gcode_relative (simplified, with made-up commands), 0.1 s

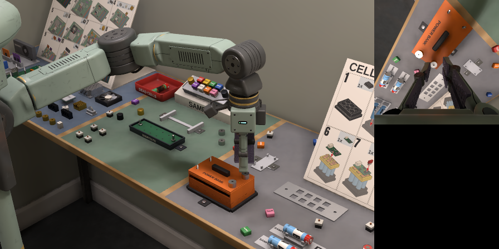R 455 -526 95, 0 0 -100, 95 31 0, 27. Base. Camera -648 -953 856, 78 40 -49, 43 -90 -5

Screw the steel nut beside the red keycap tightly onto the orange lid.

G91 G1 X17.2 Y12.2 Z-0.1 A0.0 B-0.1 C11.5 S27.5
